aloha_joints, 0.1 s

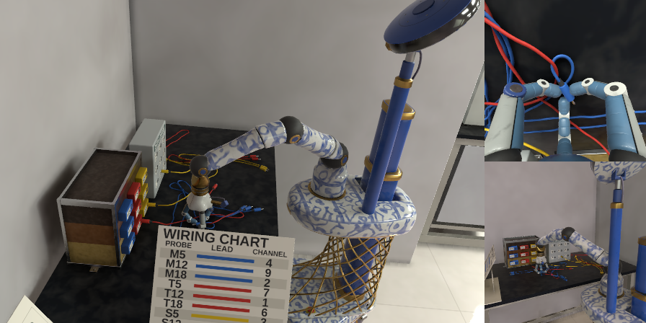R joints -33 52 -25 68 20 65 -31, 610 192 1, 0 -2 -100, 77 63 -1, 14, tips 0 -15 131, 15 7 133, -13 6 132. Torso joints 468. Base. Camera 710 1411 990, -17 -85 -50, -99 15 7
[-0.576, 0.905, -0.431, 1.183, 0.351, 1.130, -0.543, 0.10, 0.000, -0.015, 0.131, 0.015, 0.007, 0.133, -0.013, 0.006, 0.132, 0.468, 0.000, 0.000, 0.000]

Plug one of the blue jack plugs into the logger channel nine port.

[-0.575, 0.906, -0.429, 1.188, 0.354, 1.119, -0.543, 0.11, 0.000, -0.016, 0.132, 0.015, 0.008, 0.133, -0.014, 0.006, 0.132, 0.468, 0.000, 0.000, 0.000]
